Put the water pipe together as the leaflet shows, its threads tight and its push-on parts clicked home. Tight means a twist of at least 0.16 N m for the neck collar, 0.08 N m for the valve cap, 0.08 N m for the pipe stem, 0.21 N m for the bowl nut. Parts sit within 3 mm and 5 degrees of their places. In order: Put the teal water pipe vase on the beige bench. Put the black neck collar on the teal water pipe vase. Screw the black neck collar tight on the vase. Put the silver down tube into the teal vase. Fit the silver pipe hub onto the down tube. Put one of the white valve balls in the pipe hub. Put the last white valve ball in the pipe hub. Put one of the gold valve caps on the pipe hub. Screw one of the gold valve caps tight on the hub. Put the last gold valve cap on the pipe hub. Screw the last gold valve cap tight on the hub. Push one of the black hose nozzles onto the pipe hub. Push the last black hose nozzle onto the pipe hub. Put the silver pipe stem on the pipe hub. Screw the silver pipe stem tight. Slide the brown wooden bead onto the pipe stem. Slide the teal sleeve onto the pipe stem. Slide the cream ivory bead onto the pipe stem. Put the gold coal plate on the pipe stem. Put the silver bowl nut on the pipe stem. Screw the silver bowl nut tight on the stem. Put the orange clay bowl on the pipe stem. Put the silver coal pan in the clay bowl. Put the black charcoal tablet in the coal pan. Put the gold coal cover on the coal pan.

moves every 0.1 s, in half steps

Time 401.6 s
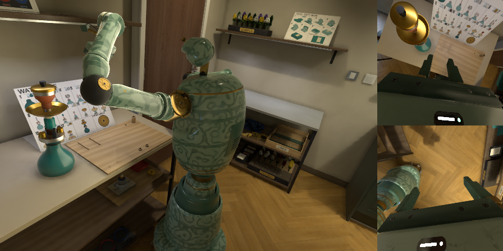C527 R584644643500600500554500584110e516599621 L410567478456587521543500591036e441563409

done
